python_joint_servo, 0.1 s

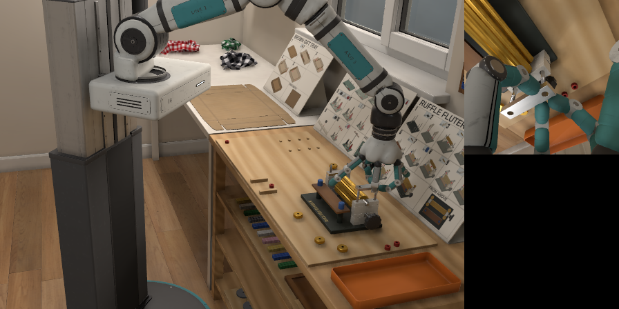R joints -11 59 75 0 46 62, 690 120 125, 0 0 -100, 62 -78 0, 17, tips 0 -17 131, 113 -37 129, 8 14 132, -9 14 132, -110 -35 132. Torso joints 767. Base. Camera 838 -1254 792, -35 85 -40, 92 39 3
arm.servo_j([-0.187, 1.030, 1.313, 0.000, 0.800, 1.086])
arm.gripper.move(0.017)
arm.move_thumb(0.000, -0.017, 0.131)
arm.move_index(0.113, -0.037, 0.129)
arm.move_middle(0.008, 0.014, 0.132)
arm.move_ring(-0.009, 0.014, 0.132)
arm.move_little(-0.110, -0.035, 0.132)
torso.move(0.767)
base.move(0.000, 0.000, 0.000)

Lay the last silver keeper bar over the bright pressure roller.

arm.servo_j([-0.195, 1.024, 1.327, -0.025, 0.781, 1.119])
arm.gripper.move(0.003)
arm.move_thumb(0.000, -0.012, 0.129)
arm.move_middle(0.008, 0.011, 0.131)
arm.move_ring(-0.008, 0.011, 0.130)
